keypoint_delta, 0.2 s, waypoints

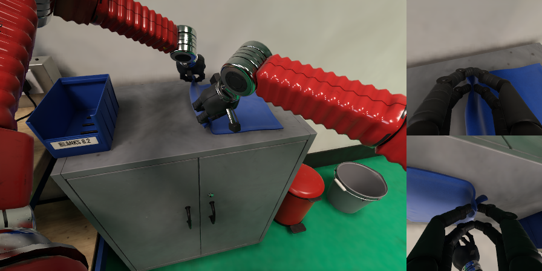R 11 328 468, -28 79 55, -89 0 -46, 1, tips 18 -8 145, 18 9 144, -18 5 143, -18 -5 143. L -33 327 723, 9 69 72, 100 -4 -8, 0, tips 18 3 147, 18 -6 148, -18 -12 147, -18 5 148. Camera 1293, 0 66 75, 100 0 0

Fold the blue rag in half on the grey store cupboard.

R517485503495499498503499502t501521488i500469481m500472482r500528482 L510487502512494501512496503t500472482i500541470m500539474r500461471
